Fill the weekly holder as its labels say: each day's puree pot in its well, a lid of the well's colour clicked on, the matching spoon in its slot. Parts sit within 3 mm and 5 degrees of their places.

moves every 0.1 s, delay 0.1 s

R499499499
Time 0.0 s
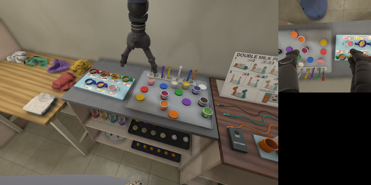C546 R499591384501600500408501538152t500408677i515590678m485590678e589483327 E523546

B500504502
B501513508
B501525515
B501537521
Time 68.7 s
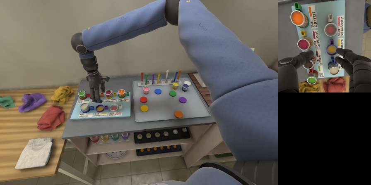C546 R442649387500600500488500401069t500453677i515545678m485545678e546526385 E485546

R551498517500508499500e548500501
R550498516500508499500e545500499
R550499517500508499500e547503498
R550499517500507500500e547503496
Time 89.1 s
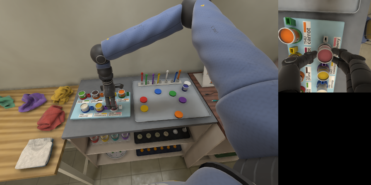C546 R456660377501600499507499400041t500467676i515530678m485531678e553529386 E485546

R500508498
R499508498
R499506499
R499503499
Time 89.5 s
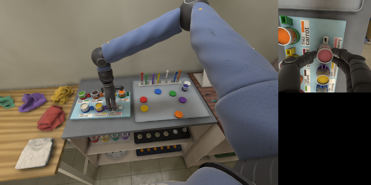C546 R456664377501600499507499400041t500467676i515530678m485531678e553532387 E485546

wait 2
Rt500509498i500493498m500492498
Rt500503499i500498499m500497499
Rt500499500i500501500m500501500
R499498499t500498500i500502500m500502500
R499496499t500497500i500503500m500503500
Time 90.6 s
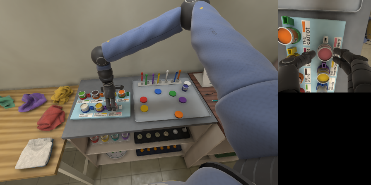C546 R456661377501600499507499400060t500458677i515540678m485540678e553531386 E485546

R528481510500486500500
R537486514500482500500
R541492517500481500500
R541496517500482500500e537492494
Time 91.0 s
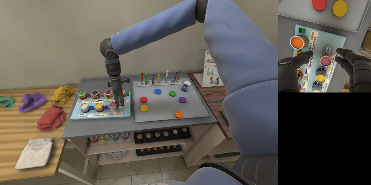C546 R471654384501600499531499405070t500453676i515545678m485545678e569523385 E485546

R541498517500482499500e536492493
R541499517500481499500e535496493
R541501516500481499500e535499493
R541504517500482499500e534498492
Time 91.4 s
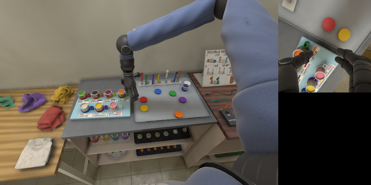C546 R489654392501600499557498418070t500453676i515545678m485545678e585520381 E485546

R540508516500482500500e530501492
R535514514500483500500
R530519512500485499500
R520521508500488499500
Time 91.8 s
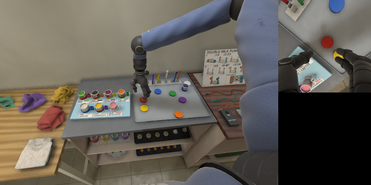C546 R503659398501600498574498433070t500453676i515545678m485545678e594520379 E485546

R511520504500491500500
R504515501501495500500
R501509499
R499504498
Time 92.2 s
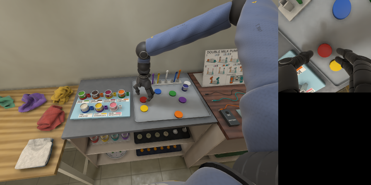C546 R508667400502600498581498442070t500453676i515545678m485545678e597525379 E485546

hold
hold
R500498499
hold
hold
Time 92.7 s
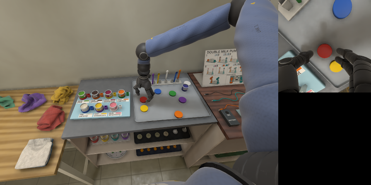C546 R508668400502600499581498441070t500453676i515545678m485545678e597526379 E485546

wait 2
R499504499t500505500i500495500m500495500
R499509499
R500512499t500505500i500495500m500495500
R500511500t500505500i500495500m500495500e497507502
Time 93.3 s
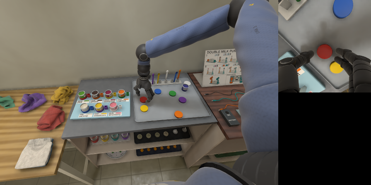C546 R508670400502600499581498441063t500456677i515542678m485542678e596528380 E485546

R499508499t500505500i500495500m500494500
Rt500505500i500495500m500494500
R500500498t500505500i500495500m500494500
R500500498t500505500i500495500m500494500
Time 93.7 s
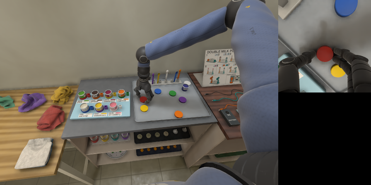C546 R508673400502600499581498441053t500461677i515537678m485536678e595529380 E485546

Rt500501500i500495500m500499500
Ri500495500
Rt500503499i500499499m500497499
Rt500505499i500498499m500495499
hold
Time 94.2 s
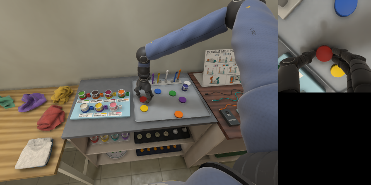C546 R508673400501600499581498441049t500461677i515533678m485534679e595529380 E485546

R500498498m500496499
R500491498
R498480499500502499500
R494469499500505499500
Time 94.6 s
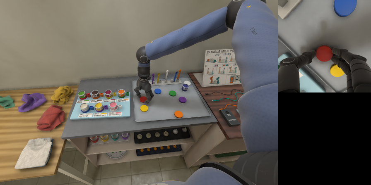C546 R508672400502600499581498441048t500462677i515533678m485533678e596528380 E485546

R487462499500507500500t500503500i500498500m500497500
R477461500499509500500t500503500i500498500e487481500
R466462500499510500500t500504501i500496501m500496501e475481503
R458470501500510499500t500504501
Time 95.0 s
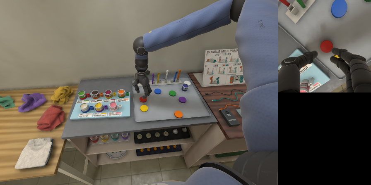C546 R502658400501600499574498433040t500467676i515530677m485529678e594521379 E485546

R471484500t500504500i500496500m500495500
R490495499t500505500i500495500m500494500
R501498499500500501500t500505500i500495500m500495500
Rt500505500i500495500m500495500
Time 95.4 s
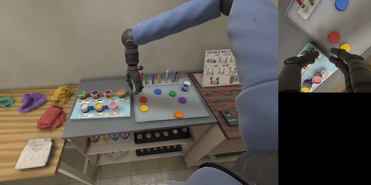C546 R492650400502600498568497427030t500472677i515526678m485524678e585517380 E485546

Rt500505500i500495500m500495500
Rt500505500i500495500m500495500
Rt500505500i500495500m500495500
Rt500505500i500495500m500495500
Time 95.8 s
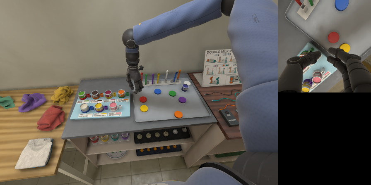C546 R491650400501600498568498427018t500479677i515520678m485518678e585517380 E485546

Rt500505500i500495500m500495500
Rt500505500i500495500m500494500
Rt500505500i500495500m500494500
Rt500505500i500495500m500495500
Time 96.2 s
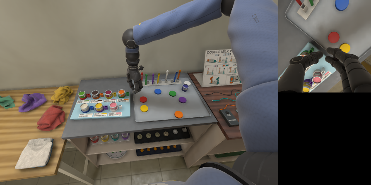C546 R492650400501600498568498427006t500485677i515514678m485512678e586517380 E485546

Rt500505500i500495500
Rt500501499i500499499m500498499
Rt500504498i500496498m500496498
Ri500497499
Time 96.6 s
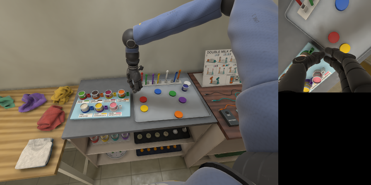C546 R492650400501600498568498427000t500490676i515509678m485507678e585517380 E485546

hold
hold
Rt500501500m500499500
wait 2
R509498499500498500500t500502499m500498499
R519499499500496500500t500496500i500505500m500504500
R529504498500494500500t500481502i500521502m500520502
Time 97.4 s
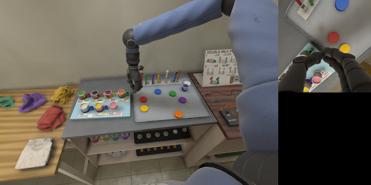C546 R493650400502600498569498428000t500491676i515507677m485506678e587517380 E485546

R533511498500492500500t500471502i500528501m500536501
R526522499500492500500t500469500i500531500m500529500
R515530499500492499500t500478499i500522499m500523499e507515502
R506529499501494499500e498513504
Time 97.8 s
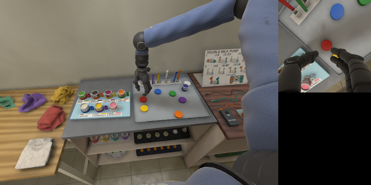C546 R505656401501600498576498436046t500465677i515532679m485534679e597520378 E485546

R502524498501495499500i500506500
R500515499
R500509499
R500504498
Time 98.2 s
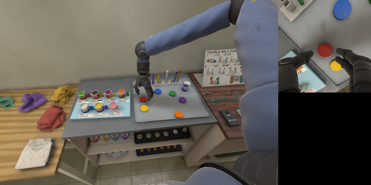C546 R507667400502600499581497441069t500453676i515545678m485545678e596525379 E485546

hold
hold
hold
hold
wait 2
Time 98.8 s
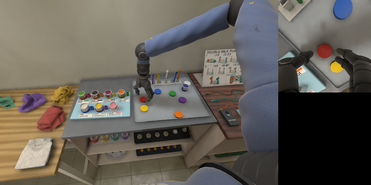C546 R507668400502600499581498441070t500453676i515545678m485546678e595526379 E485546

hold
R500504500t500505500i500495500m500495500
R501509500
R500512499t500505500i500495500m500495500
R499510498t500505500i500495500m500495500
R499507498t500505500i500495500m500495500
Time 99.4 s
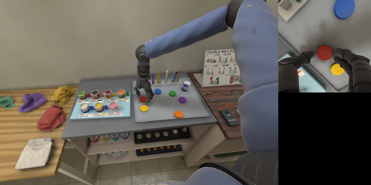C546 R508672401502600499581497441061t500458676i515541678m485541678e595528380 E485546

R500503499t500505500i500495500m500495500
R500500499t500505500i500495500m500495500
R500500498500500500500t500505500i500495500m500495500
Rt500505500i500495500m500495500
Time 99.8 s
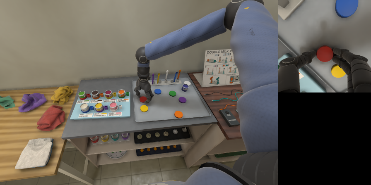C546 R508674401502600499581498441051t500461677i515535678m485536678e595530380 E485546

Rt500501500i500495500m500499500
Rt500503499i500498499m500498499
Rt500505499i500498499m500497499
R500500499
R500498499
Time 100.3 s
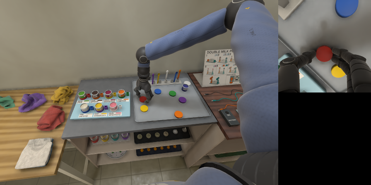C546 R507674401501600499581498441048t500462677i515532678m485533678e595530380 E485546

R500491498499501499500
R499480498499502500500
R494468499500504500500e502482496
R488462499500507500500
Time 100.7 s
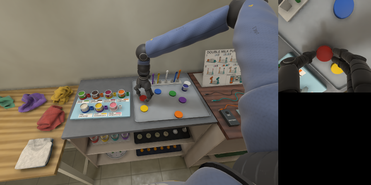C546 R507668400501600498580498439048t500463677i515533678m485533678e596528379 E485546

R476460500500509499500
R466463500500510499500
R457469501500510500500
R451476501500510500500e462491507
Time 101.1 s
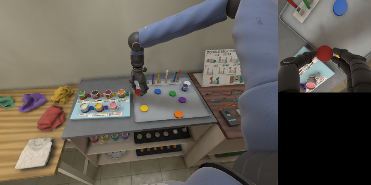C546 R496652401501600499571498429048t500463677i515533678m485533678e591519379 E485546

R449483500499510500500e456495508
R447487500500511500500e455500508
R446491500500511500500e454503507
R447495500500510500500
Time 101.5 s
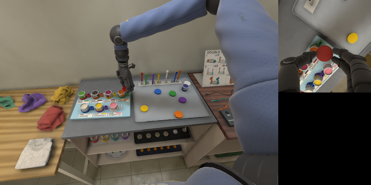C546 R474646402501600498558498419048t500463677i515533678m485533678e573516382 E485546

R447497500500510500500
R446498500501511500500
R446498500501511501500
R447499500501510501500e451509499
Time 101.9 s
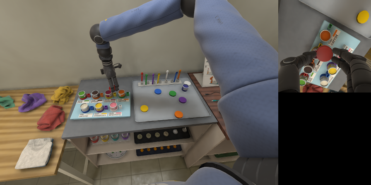C546 R451645402502600498544497410048t500463677i515533678m485533678e552519384 E485546

R447499501501510500500
R446499500500510500500
R445500500500511501500
R447502501501510501500
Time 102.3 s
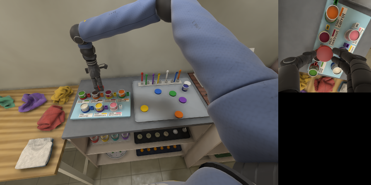C546 R428645403501600497530496405048t500463677i515533678m485533678e530523382 E485546

R448502500501510500500
R450504499501510500500
R455505500501509501500e455512486
R463506500501507501500e461513487
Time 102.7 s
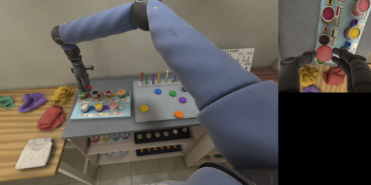C546 R406647403501600497515497401048t500463677i515533678m485533678e508529378 E485546

R471507500501505500500e467515488
R478509499501504500500
R487508500
R494507499501501501500
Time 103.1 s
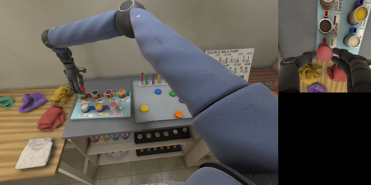C546 R394651404501600497507497400048t500463677i515533678m485533678e494534372 E485546

hold
R500500499
hold
hold
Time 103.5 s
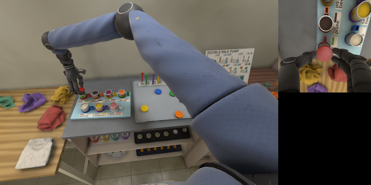C546 R393653404500600498507498400048t500463677i515533678m485533678e493536372 E485546

hold
hold
hold
R501499499
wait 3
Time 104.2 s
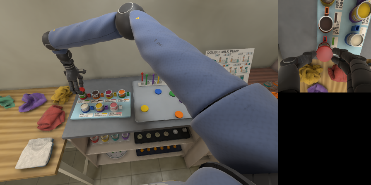C546 R394653404500600498507498400048t500463677i515533678m485533678e493536372 E485546

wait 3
R499504498501500500500
R498509498502500499500
R498511498
R499510499
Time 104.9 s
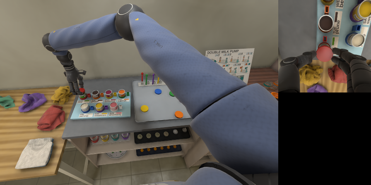C546 R393655404501600499507499400048t500463677i515533678m485533678e492537372 E485546

R501508500
R501506499
R501505499
R500504498
